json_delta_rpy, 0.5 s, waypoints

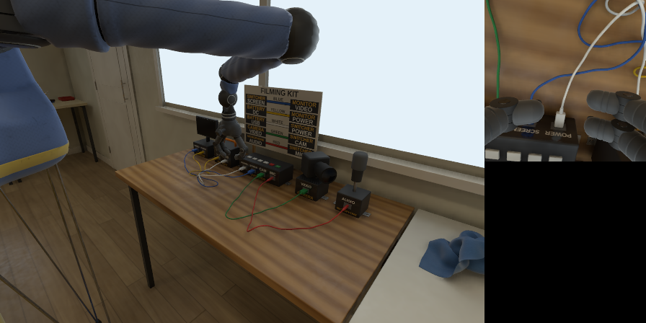R 734 -338 115, 8 1 -100, 22 97 3, 41, tips 0 -33 159, 15 31 160, -15 31 160. Base. Camera -228 -840 540, 84 39 -38, 42 -91 -1

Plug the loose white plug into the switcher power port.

{"arm": {"position": {"x": -109.7, "y": 23.1, "z": 65.7}, "rotation": {"roll": 6.9, "pitch": -24.1, "yaw": -1.5}, "grip": 0.29, "thumb": {"thumb_x": 0.0, "thumb_y": -1.5, "thumb_z": -0.1}, "index": {"index_x": 0.0, "index_y": 2.0, "index_z": 0.2}, "middle": {"middle_x": 0.0, "middle_y": 1.8, "middle_z": 0.3}}, "base": {"forward": 0.2, "left": 0.0, "turn_left": 0.0}}
